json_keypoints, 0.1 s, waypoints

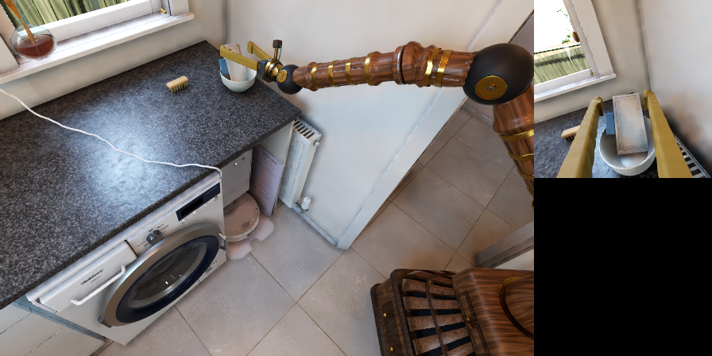R 1079 -842 1045, 61 -77 -18, -79 -59 -13, 104. Camera 1001 256 1712, -6 -59 -81, -100 -2 9
{"arm": {"points": [1005.7, -749.0, 1067.5, 1127.8, -804.9, 1053.2, 1029.6, -878.4, 1037.3]}}

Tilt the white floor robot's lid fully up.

{"arm": {"points": [998.3, -707.2, 1086.1, 1124.0, -751.9, 1065.3, 1031.4, -831.5, 1045.2]}}
